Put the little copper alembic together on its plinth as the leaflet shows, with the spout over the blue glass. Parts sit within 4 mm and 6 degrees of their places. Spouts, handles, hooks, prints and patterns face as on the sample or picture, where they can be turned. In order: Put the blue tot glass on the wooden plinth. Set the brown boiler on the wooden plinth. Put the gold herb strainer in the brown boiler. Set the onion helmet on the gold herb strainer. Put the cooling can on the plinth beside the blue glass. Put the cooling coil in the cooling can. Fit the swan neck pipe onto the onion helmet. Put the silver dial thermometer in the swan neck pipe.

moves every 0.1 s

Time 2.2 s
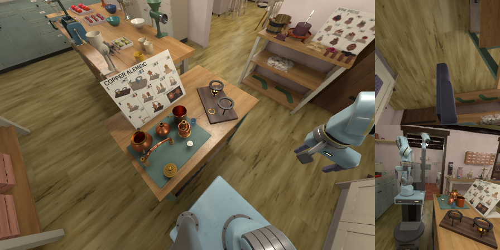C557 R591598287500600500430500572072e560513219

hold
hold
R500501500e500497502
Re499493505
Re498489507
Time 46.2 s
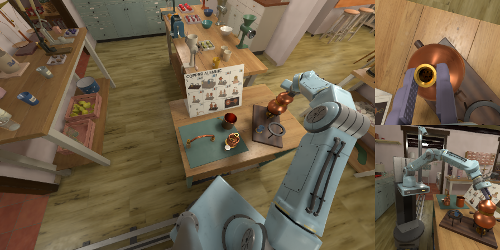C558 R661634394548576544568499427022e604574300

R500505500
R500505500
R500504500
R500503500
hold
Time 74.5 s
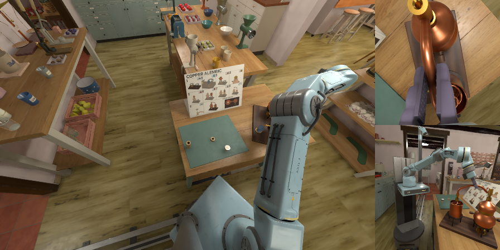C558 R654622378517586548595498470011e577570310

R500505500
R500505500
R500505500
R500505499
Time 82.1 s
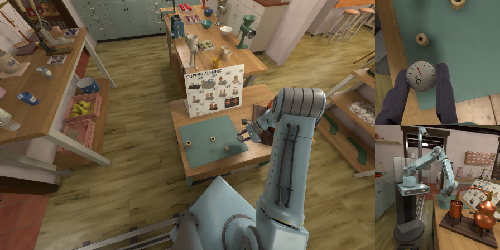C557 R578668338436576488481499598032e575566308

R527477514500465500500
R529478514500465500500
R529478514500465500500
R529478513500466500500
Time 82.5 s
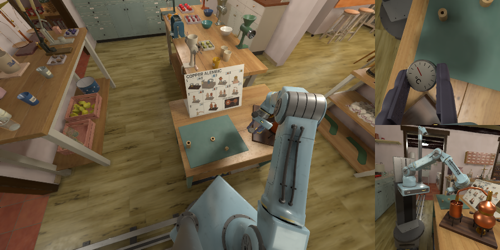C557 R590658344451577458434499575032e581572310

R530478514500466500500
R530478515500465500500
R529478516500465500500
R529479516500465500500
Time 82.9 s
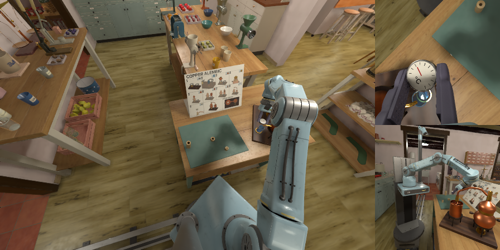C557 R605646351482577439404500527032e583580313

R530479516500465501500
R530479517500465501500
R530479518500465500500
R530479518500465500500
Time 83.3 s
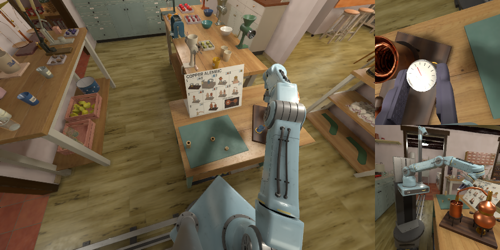C557 R616638358510577437401499483032e581586315

R530479519500465500500
R530479520500464500500
R529480521500464500500
R530480522500464500500
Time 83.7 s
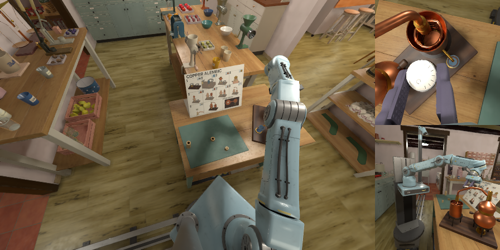C557 R631627367543577453427499431032e581584315

R529481522501465500500
R528481522501465500500
R527482522501465500500
R526484523500465500500
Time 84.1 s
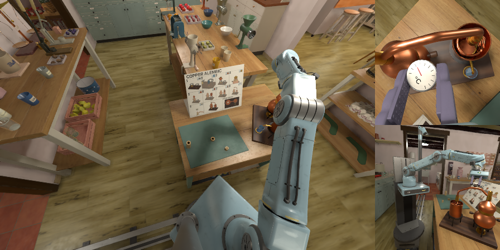C557 R643619376561577480470499405032e584574310

R526485523500464501500
R526486522501464501500
R525488522501465501500
R523494522501466500500
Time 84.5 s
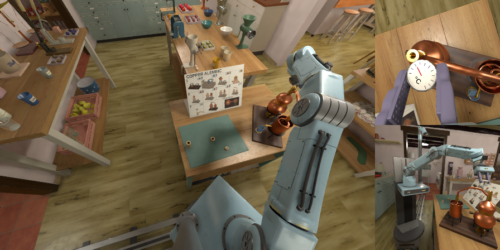C557 R654612385562577512521498402032e592569304

R522499521501468500500
R516506515500476500500
R509514510500485501500
R502513506500492501500
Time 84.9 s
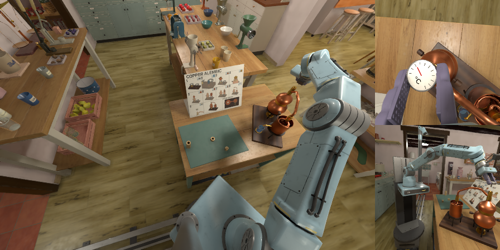C557 R662614392554577533554498416032e601571301

hold
hold
hold
hold
hold
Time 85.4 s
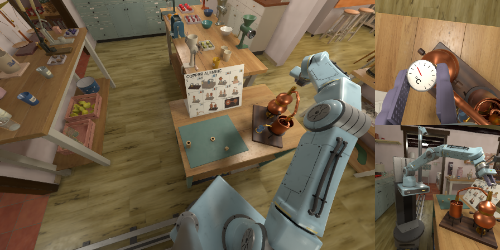C557 R662616392553577534556498417032e602572300

R500501500501500500500
R500503500
R499505500501500499500
R499506501502500499500
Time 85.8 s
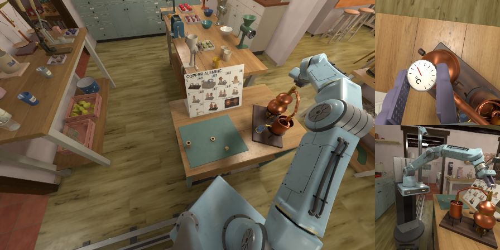C557 R662617392554576535556499417032e602571300

R499505501
R500505500501500500500
R499506500
R500506500
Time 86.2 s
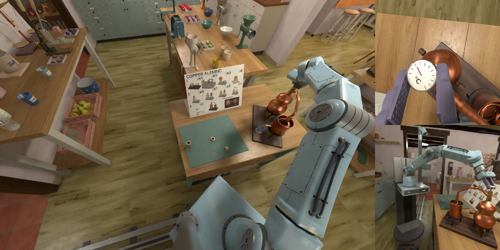C557 R661620392554576537556500417032e602571300

R500505500
R500505500
R500505500
R500506500
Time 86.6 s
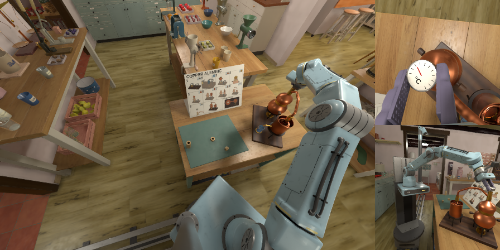C557 R661622393554576537556500417032e602571300

R500506500
R499506500
R499505500
R500503500
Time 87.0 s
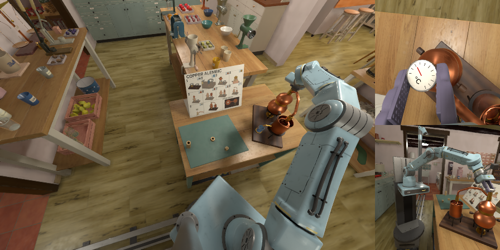C557 R661624393554576537556500417032e602571300

hold
hold
R500502500500500500513
hold
hold
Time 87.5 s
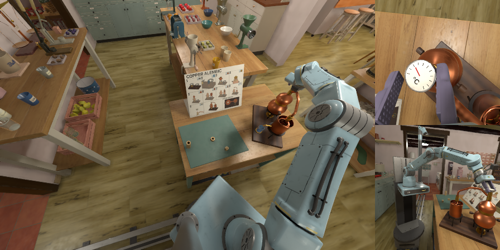C557 R661624392554576537556500417045e602571300

hold
R500496499
R501489498
R500478497
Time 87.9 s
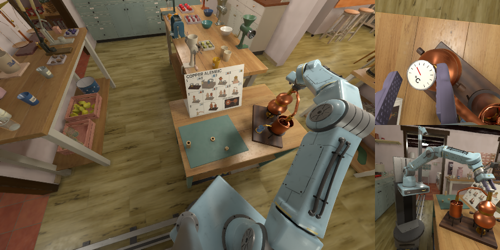C557 R661621392554576537556500417045e602570299

R498468495
R493466489
R487473478
R482482470
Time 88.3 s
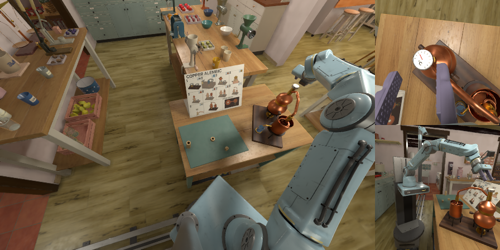C557 R657609385554575537556501417045e600559294

R480488466
R481493469
R485496477
R492498486
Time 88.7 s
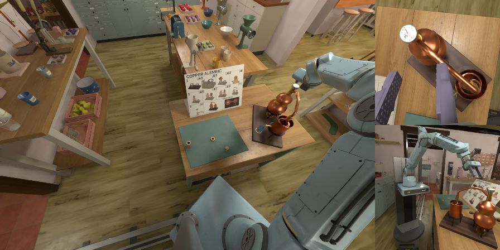C557 R650606374554575537556501417045e594544283

R497499494
hold
hold
hold
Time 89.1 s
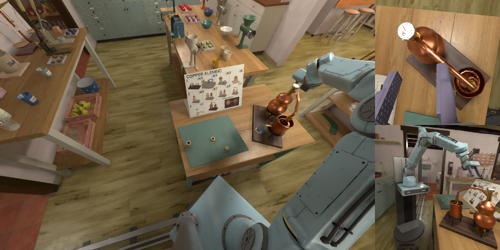C557 R650605373554576537556501417045e594543282

hold
hold
hold
hold
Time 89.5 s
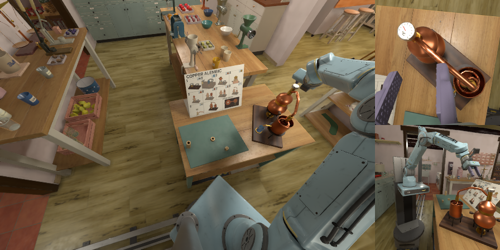C557 R650605373554576537556501417045e594543282

done
